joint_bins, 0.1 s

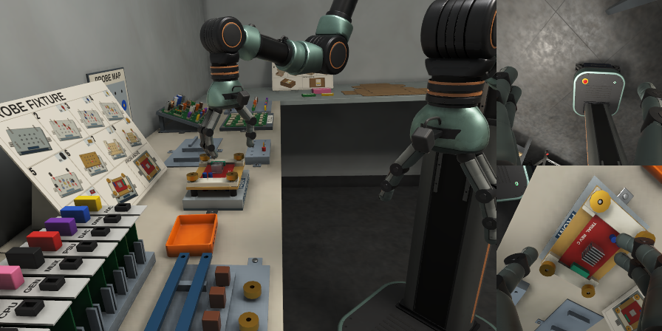R joints 21 2 84 2 -106 3, 529 -252 124, 0 0 -100, 100 -5 0, 86, tips 0 -55 146, 12 48 147, -12 48 147. L joints 13 -9 94 -10 -107 89, 484 183 114, 0 0 -100, 0 -100 0, 126, tips 0 75 145, 12 -74 147, -12 -74 147. Torso joints 880. Base. Camera 941 367 348, -56 -75 -35, -79 61 -5

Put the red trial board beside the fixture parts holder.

131 132 122 131 130 163 141 128 130 128 128 125 128 128 125 128 128 128 128 128 128 128 255 128 128 128 128 128 128 128 128 128 128 128 128 128
